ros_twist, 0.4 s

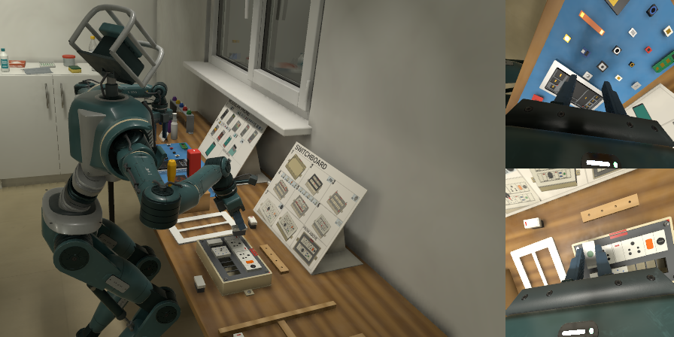R 344 -337 108, 40 -2 -92, -7 -100 -1, 21. L 299 457 117, 0 -1 -100, 91 41 0, 48. Base. Camera -203 -1465 814, 42 82 -38, 90 -42 9

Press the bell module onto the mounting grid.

right_twist: {linear: {x: -0.117, y: -0.193, z: -0.001}, angular: {x: 0.01, y: 0.00, z: 0.10}}
right_gripper: {position: 0.010}
left_twist: {linear: {x: 0.000, y: 0.000, z: 0.000}, angular: {x: 0.00, y: 0.00, z: 0.00}}
left_gripper: {position: 0.048}
cmd_vel: {linear: {x: 0.000, y: 0.000}, angular: {z: 0.000}}
